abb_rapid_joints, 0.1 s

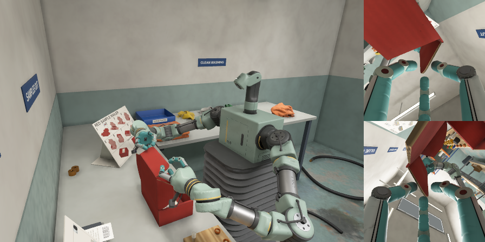R joints 53 41 -36 95 -67 68 7, 528 -89 251, 6 100 -4, -99 6 -14, 25, tips 0 -23 145, 19 11 146, -16 7 145. L joints 56 48 -44 97 -58 61 4, 527 105 254, 10 -99 -4, 99 9 14, 29, tips 0 22 146, 20 -12 146, -19 -11 146. Torso joints 276. Base. Camera 831 783 701, -44 -83 -33, -89 46 2
T_ROB_R: MoveAbsJ [53.2,41.5,-36.2,95.4,-67.2,68.0,6.7], vmax, fine, tool0;
T_ROB_R: g_MoveTo 25.1;
T_ROB_R: Set_thumb [0.0,-22.5,145.3];
T_ROB_R: Set_index [18.7,11.0,145.6];
T_ROB_R: Set_middle [-15.9,7.2,144.5];
T_ROB_L: MoveAbsJ [56.4,47.7,-43.7,97.0,-57.6,61.3,4.3], vmax, fine, tool0;
T_ROB_L: g_MoveTo 28.8;
T_ROB_L: Set_thumb [0.0,22.4,146.1];
T_ROB_L: Set_index [19.9,-11.7,146.1];
T_ROB_L: Set_middle [-19.0,-10.5,146.1];
Set_torso [275.7];
Set_base [0.0,0.0,0.0];

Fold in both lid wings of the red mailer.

T_ROB_R: MoveAbsJ [54.9,45.7,-35.2,91.3,-65.1,76.5,1.6], vmax, fine, tool0;
T_ROB_R: g_MoveTo 34.9;
T_ROB_R: Set_thumb [0.0,-25.5,146.3];
T_ROB_R: Set_index [22.6,13.3,145.8];
T_ROB_R: Set_middle [-21.5,11.4,146.4];
T_ROB_L: MoveAbsJ [56.6,52.5,-42.3,94.8,-56.2,67.6,1.7], vmax, fine, tool0;
T_ROB_L: g_MoveTo 35.0;
T_ROB_L: Set_thumb [0.0,25.7,145.9];
T_ROB_L: Set_index [22.8,-13.1,146.1];
T_ROB_L: Set_middle [-21.6,-12.7,146.2];
Set_base [0.1,-0.1,0.0];
